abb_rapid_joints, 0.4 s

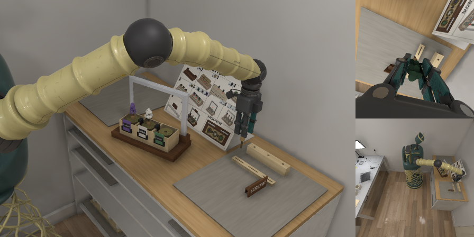R joints 138 38 12 80 -41 -63 -93, 816 -533 189, 1 0 -100, 99 11 1, 29. Torso joints 629. Base. Camera -118 -1201 915, 57 63 -53, 76 -65 4
MoveAbsJ [138.3,37.9,11.8,80.3,-41.2,-62.8,-92.8], vmax, fine, tool0;
g_MoveTo 29.1;
Set_torso [629.0];
Set_base [0.0,0.0,0.0];

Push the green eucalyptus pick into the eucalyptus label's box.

MoveAbsJ [146.9,37.1,9.8,95.6,-43.5,-59.1,-87.7], vmax, fine, tool0;
g_MoveTo 19.3;
Set_base [-0.1,0.0,0.0];
